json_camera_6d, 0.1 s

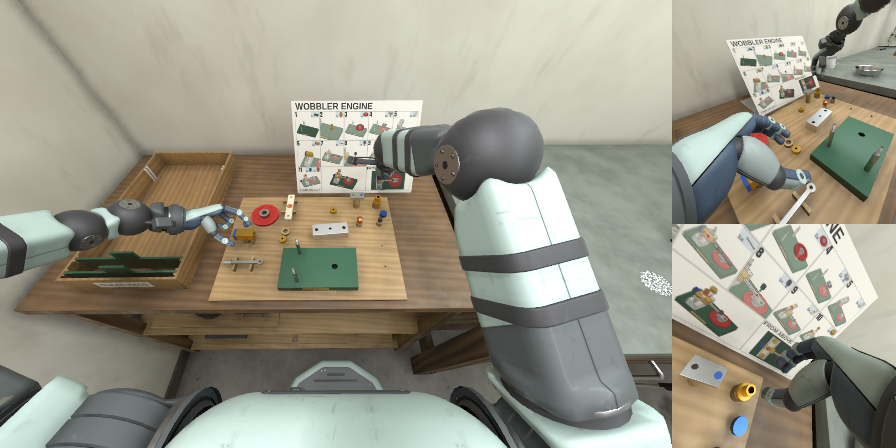R 140 -135 699, 0 61 79, 34 -74 58, 32, tips 13 17 104, 20 62 105, 5 61 105, -8 34 56. L -241 21 552, 67 62 41, -34 75 -57, 50, tips 13 -8 105, 20 -70 106, 5 -70 105, -8 -34 56. Base. Head 0 53. Camera 596, 0 -60 -80
{"right": {"position": [0.140, -0.135, 0.699], "rotation": [-0.941, -0.269, 0.207, 0.340, -0.744, 0.575], "gripper": 0.032, "thumb": [0.013, 0.017, 0.104], "index": [0.020, 0.062, 0.105], "middle": [0.005, 0.061, 0.105], "ring": [-0.008, 0.034, 0.056]}, "left": {"position": [-0.241, 0.021, 0.552], "rotation": [0.660, -0.238, -0.713, -0.345, 0.747, -0.568], "gripper": 0.050, "thumb": [0.013, -0.008, 0.105], "index": [0.020, -0.070, 0.106], "middle": [0.005, -0.070, 0.105], "ring": [-0.008, -0.034, 0.056]}, "base": [0.000, 0.000, 0.000], "head": [-0.001, 0.919]}

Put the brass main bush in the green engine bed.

{"right": {"position": [0.139, -0.121, 0.711], "rotation": [-0.941, -0.273, 0.202, 0.339, -0.742, 0.578], "gripper": 0.032, "thumb": [0.013, 0.017, 0.104], "index": [0.020, 0.062, 0.105], "middle": [0.005, 0.062, 0.105], "ring": [-0.008, 0.034, 0.056]}, "left": {"position": [-0.241, 0.021, 0.552], "rotation": [0.660, -0.238, -0.713, -0.344, 0.747, -0.568], "gripper": 0.050, "thumb": [0.013, -0.008, 0.105], "index": [0.020, -0.071, 0.106], "middle": [0.005, -0.070, 0.106], "ring": [-0.008, -0.035, 0.055]}, "base": [0.000, 0.000, 0.000], "head": [-0.002, 0.919]}
